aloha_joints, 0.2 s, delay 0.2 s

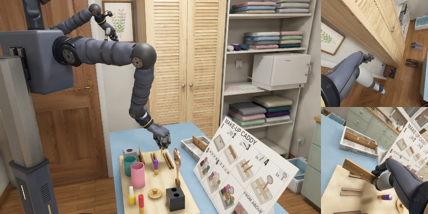R joints 18 91 -86 118 3 -63 147, 246 -526 100, 3 -4 -100, 41 -91 5, 0, tips 15 39 123, 23 52 125, 6 52 124, -10 42 56, -22 41 51. L joints 103 20 -71 86 67 -98 61, 590 42 577, 0 0 -100, -100 0 0, 96, tips 15 12 123, 21 -106 124, 4 -106 125, -13 -107 122, -28 -104 102. Torso joints 916. Base. Camera -603 -1008 632, 82 47 -32, 49 -87 -3
[1.799, 0.341, -1.238, 1.510, 1.163, -1.718, 1.072, 1.00, 0.015, 0.012, 0.123, 0.021, -0.106, 0.124, 0.004, -0.106, 0.125, -0.013, -0.107, 0.122, -0.028, -0.104, 0.102, 0.321, 1.587, -1.501, 2.066, 0.049, -1.098, 2.564, 0.00, 0.015, 0.039, 0.123, 0.023, 0.052, 0.125, 0.006, 0.052, 0.124, -0.010, 0.042, 0.056, -0.022, 0.041, 0.051, 0.916, 0.000, 0.000, 0.000]

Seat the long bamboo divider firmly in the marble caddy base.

[1.798, 0.342, -1.238, 1.509, 1.163, -1.718, 1.071, 1.00, 0.015, 0.012, 0.123, 0.021, -0.106, 0.124, 0.004, -0.106, 0.125, -0.013, -0.107, 0.122, -0.028, -0.104, 0.102, 0.427, 1.495, -1.373, 1.948, 0.438, -1.326, 2.609, 0.00, 0.022, 0.083, 0.094, 0.017, 0.028, 0.111, 0.004, 0.031, 0.110, -0.010, 0.044, 0.055, -0.022, 0.041, 0.051, 0.916, 0.000, 0.000, 0.000]
